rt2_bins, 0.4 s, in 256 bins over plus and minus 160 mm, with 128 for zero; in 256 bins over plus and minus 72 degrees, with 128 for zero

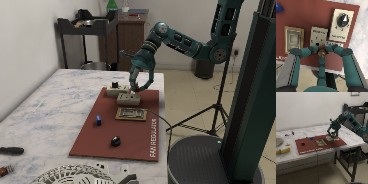R 428 123 775, 27 9 -96, -33 -93 -18, 29, tips 0 -22 152, 20 11 152, -21 12 152. Camera 349 942 1186, 8 -88 -47, -100 -9 1

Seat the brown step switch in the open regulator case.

0 135 188 127 117 136 182 230 128 128 128 128 128 128 128 128 128
